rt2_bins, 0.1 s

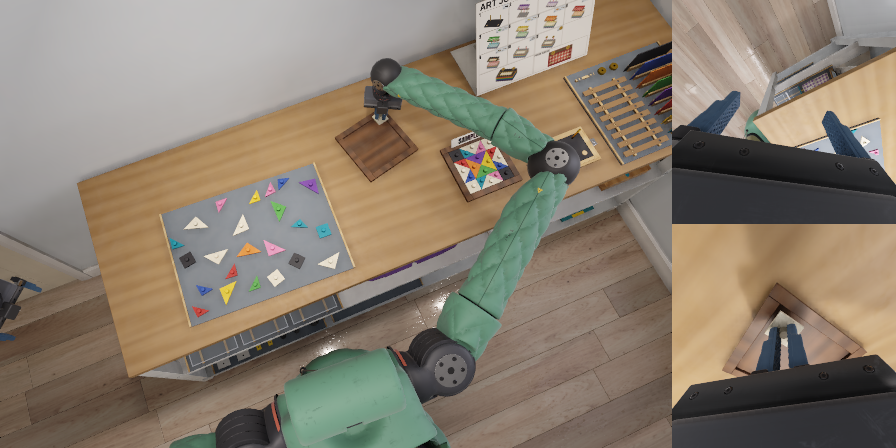R 819 -434 849, 0 0 -100, -46 -89 0, 11. L 559 631 1044, 0 0 -100, 74 -67 0, 110. Camera 102 7 2222, 30 -12 -95, -38 -92 -1

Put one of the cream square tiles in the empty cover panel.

0 128 128 122 128 128 128 255 128 128 128 128 128 128 0
